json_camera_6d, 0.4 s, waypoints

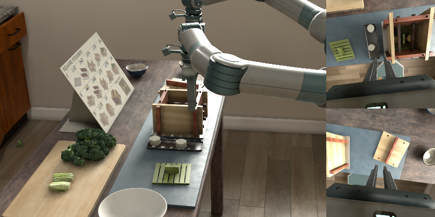R 130 -198 2246, 5 90 44, 20 -44 88, 20. L 101 -11 1883, 5 90 44, 17 -44 88, 23. Base. Camera 976, -5 -90 -44
{"right": {"position": [0.130, -0.198, 2.246], "rotation": [-0.978, -0.045, 0.203, 0.202, -0.438, 0.876], "gripper": 0.020}, "left": {"position": [0.101, -0.011, 1.883], "rotation": [-0.985, -0.032, 0.170, 0.166, -0.441, 0.882], "gripper": 0.023}, "base": [0.000, 0.000, 0.000]}

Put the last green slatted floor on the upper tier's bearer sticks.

{"right": {"position": [0.129, -0.197, 2.246], "rotation": [-0.978, -0.045, 0.203, 0.202, -0.440, 0.875], "gripper": 0.020}, "left": {"position": [0.048, 0.097, 1.774], "rotation": [-0.991, -0.017, 0.133, 0.127, -0.441, 0.888], "gripper": 0.023}, "base": [0.000, 0.000, 0.000]}
